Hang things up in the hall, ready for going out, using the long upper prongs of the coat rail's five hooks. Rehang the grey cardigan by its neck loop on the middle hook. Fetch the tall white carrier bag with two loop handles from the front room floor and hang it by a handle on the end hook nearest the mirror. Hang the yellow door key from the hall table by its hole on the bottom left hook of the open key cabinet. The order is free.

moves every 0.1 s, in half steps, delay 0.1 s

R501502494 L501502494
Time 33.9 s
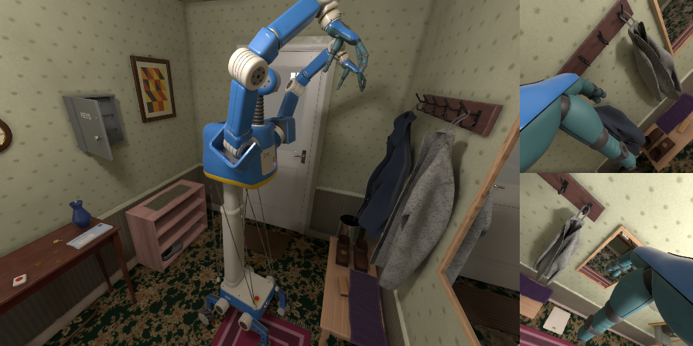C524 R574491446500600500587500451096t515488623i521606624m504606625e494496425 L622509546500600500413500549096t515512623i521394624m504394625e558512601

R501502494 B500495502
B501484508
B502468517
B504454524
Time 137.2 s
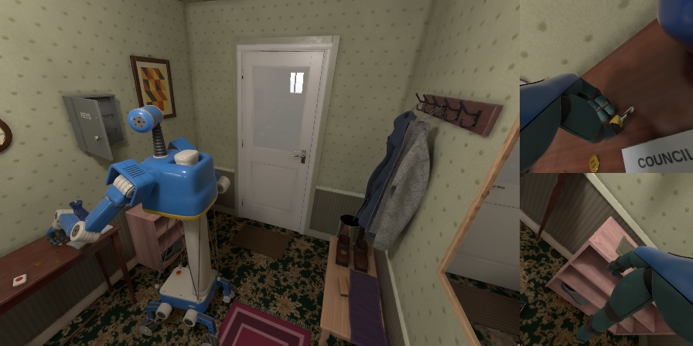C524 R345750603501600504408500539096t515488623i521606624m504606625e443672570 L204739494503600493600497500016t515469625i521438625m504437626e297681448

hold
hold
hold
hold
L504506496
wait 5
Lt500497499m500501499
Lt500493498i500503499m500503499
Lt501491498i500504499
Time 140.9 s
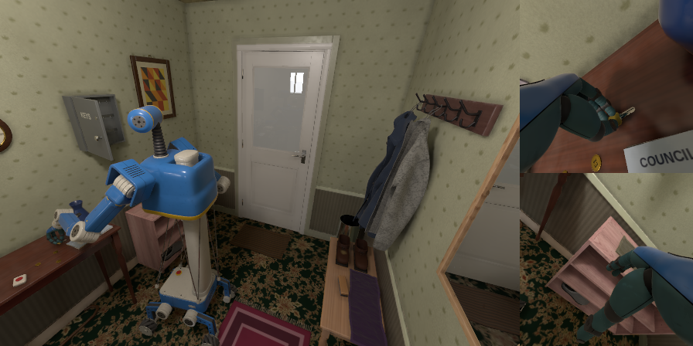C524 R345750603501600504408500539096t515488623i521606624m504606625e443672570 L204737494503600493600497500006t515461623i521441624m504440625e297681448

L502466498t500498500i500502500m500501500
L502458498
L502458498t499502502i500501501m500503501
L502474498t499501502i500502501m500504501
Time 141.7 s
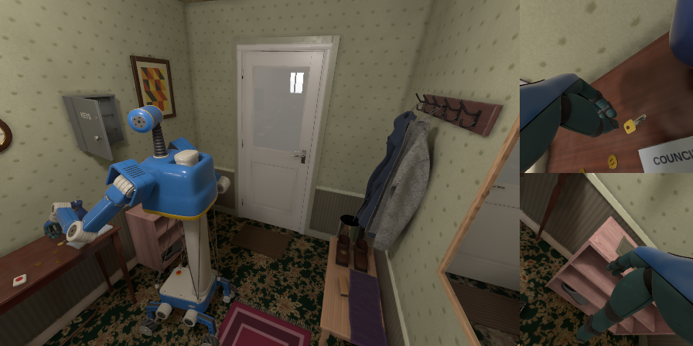C524 R345750603501600504408500539096t515488623i521606624m504606625e443672570 L204727494503600493600497500000t515460625i521445626m504445626e296679446

L506504499500502498500i500485500
L508506501499504494500i500490500m500489500
L508508503501504492500
L510508505501504492500
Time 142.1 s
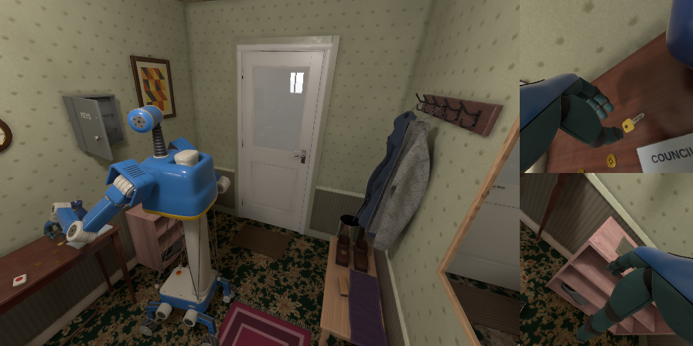C524 R345750603501600504408500539096t515488623i521606624m504606625e443672570 L204728494505600492600495499032t515478625i521430625m504433625e296679446

L510510503501504492500
L510510503499506490500
L510510503499506490500
L510510503499504492500
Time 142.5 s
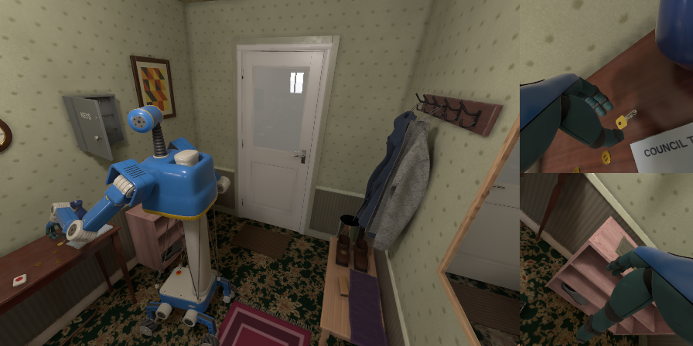C524 R345750603501600504408500539096t515488623i521606624m504606625e443672570 L206730496511599493599489495036t515479625i521428626m504427625e295678447

L512510503501504492500
L510510505501504492500
L508510505501504492500
L508514503499504494500
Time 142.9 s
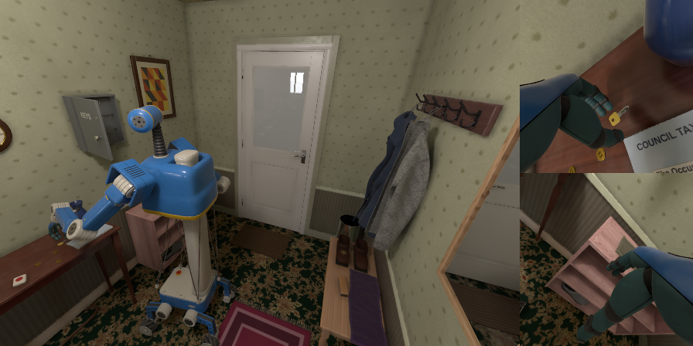C524 R345750603501600504408500539096t515488623i521606624m504606625e443672570 L208732497517598492598483492037t515479625i521428626m504427625e294678448

L506518499500502496500
L504520498
L502518498
L504516498
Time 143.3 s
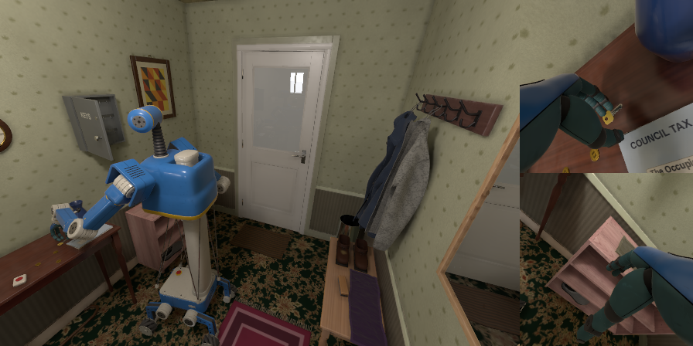C524 R345750603501600504408500539096t515488623i521606624m504606625e443672570 L209735498520598492597479491037t515479625i521428626m504427625e294678450

L504512498
L502508498
L502504498
hold
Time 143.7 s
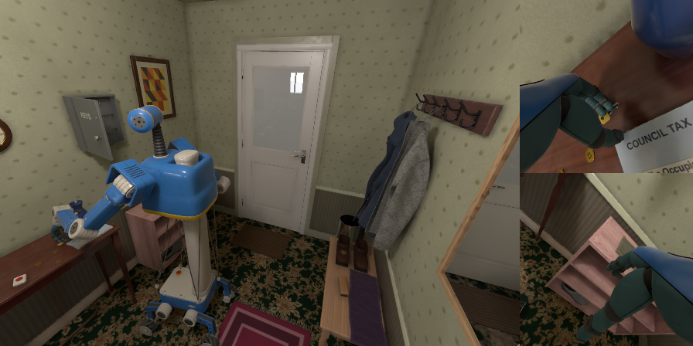C524 R345750603501600504408500539096t515488623i521606624m504606625e443672570 L209738498520598492597479491037t515479625i521428626m504427625e294679451

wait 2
L502502496
hold
L502504498
L504504498
L504504498
Li500499500
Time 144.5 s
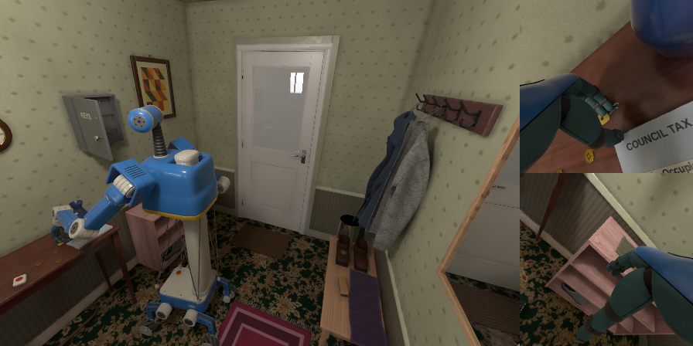C524 R345750603501600504408500539096t515488623i521606624m504606625e443672570 L209738498520598492597480491036t515479625i521429625m504427625e294679451

Li500498500
hold
hold
hold
hold
hold
Li499497501
hold
hold
hold
Li501498500
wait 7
L502504498502500498500
L502504496
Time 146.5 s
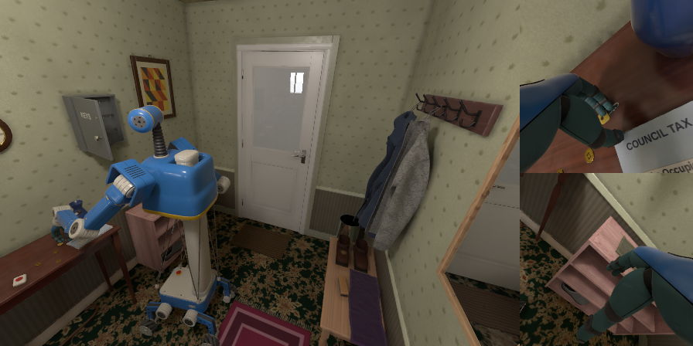C524 R345750603501600504408500539096t515488623i521606624m504606625e443672570 L209738498520598492597480491037t515479625i521428625m504427625e294679451

L504506496504500498500
L504504496504498500500
L504504496504496500500i500498501
L502504496504492498500
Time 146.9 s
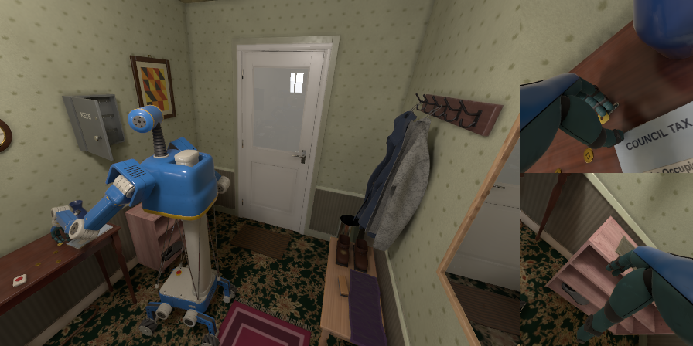C524 R345750603501600504408500539096t515488623i521606624m504606625e443672570 L209738498520598494597480491037t515479625i521427625m504427625e294679450

L501506494502484498500
L501506494502474498500
L503506494500468500500
L503506494500466500500i500498500
